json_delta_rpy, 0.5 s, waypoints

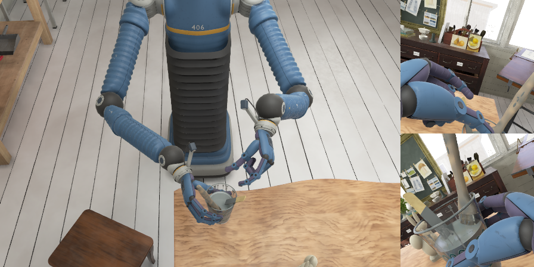R 1025 72 1019, 36 91 -21, 93 -33 13, 82, tips 14 -7 144, 22 92 142, 5 89 142, -11 86 138. L 1005 106 1153, 49 -72 -49, -86 -47 -17, 30, tips 16 -9 144, 15 -74 142, 6 -34 77, -9 -32 70. Camera 1579 8 2014, -65 0 -76, 1 100 -1

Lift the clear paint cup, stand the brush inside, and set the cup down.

{"right": {"position": {"x": -0.4, "y": 0.8, "z": 1.3}, "rotation": {"roll": 0.0, "pitch": -0.1, "yaw": 0.0}, "grip": 0.58, "thumb": {"thumb_x": 1.3, "thumb_y": 12.4, "thumb_z": 2.6}, "index": {"index_x": -0.2, "index_y": -7.8, "index_z": -0.1}, "middle": {"middle_x": 0.3, "middle_y": -5.0, "middle_z": -0.5}, "ring": {"ring_x": 0.2, "ring_y": -1.8, "ring_z": -0.2}}, "left": {"position": {"x": -25.7, "y": 36.9, "z": 7.6}, "rotation": {"roll": 0.0, "pitch": 0.1, "yaw": -0.3}, "thumb": {"thumb_x": -0.7, "thumb_y": 0.1, "thumb_z": -0.4}, "index": {"index_x": 0.0, "index_y": -0.1, "index_z": 0.0}, "middle": {"middle_x": 0.2, "middle_y": 0.1, "middle_z": 2.1}, "ring": {"ring_x": 0.1, "ring_y": -0.2, "ring_z": -0.6}}}
